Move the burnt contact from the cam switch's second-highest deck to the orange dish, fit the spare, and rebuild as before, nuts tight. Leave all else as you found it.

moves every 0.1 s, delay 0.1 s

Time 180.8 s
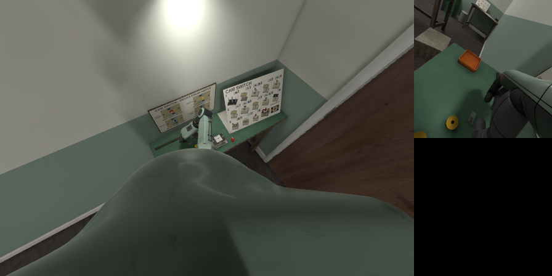C563 R471728360497600499406497466023t522527629i522585630m508553589r487549579e499650293

Ri500500501
Rt501498504i499504507
Rt500488514i497516516
Rt499473519i497530517
Rt497465513i499532509
Rt499475504
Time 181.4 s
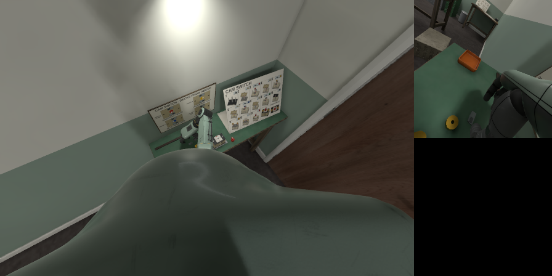C563 R471728360497600499406497466046t522514644i519604647m508553589r487549580e499649293

Rt499488499i501508499
Rt499495499
hold
hold
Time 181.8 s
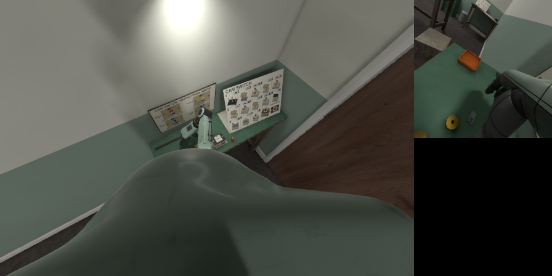C563 R471728361497600499406497466082t520488648i520625648m508553589r487549580e499649293

R502494500500505500500t500502501i500493502
R506488501500510500500t500505502i500490502
R515483500500516500500t500508501i500488501
R524480500500522500500t500510501i500489500
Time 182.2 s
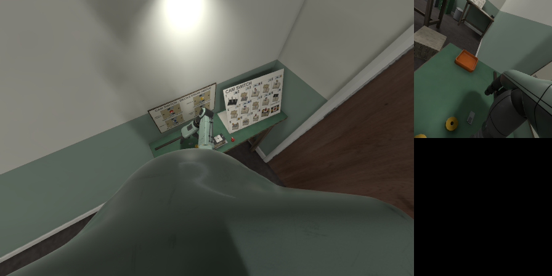C563 R472725361497600499404497474078t520489648i520619650m508553589r487549580e500651290

R530481500500525499500t500510500i500490499
R534483500500527499500i500496500
R536485500500528500500t500504498i500496500
R537486500500528500500t500503498i500496500
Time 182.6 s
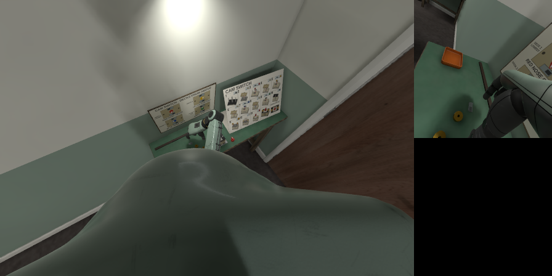C563 R484717361498600500401498511058t520502650i520606650m508553589r487549580e503656278

R538488500499528499500t500506500
R539490501499528499500t500506500
R539491501500528499500t500506500
R539493501500528498500t500503500i500496500r500500499
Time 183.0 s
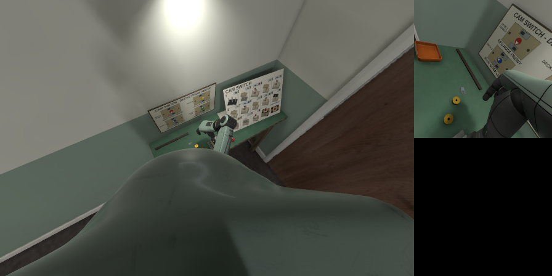C563 R501711361498600500414498552051t520507649i520602650m508553589r487549580e505659268

R537496500499526499500t500501500i499500500r500499500
R533498500500523499500t500501500
R524502501500518499500
R514505501500512499500
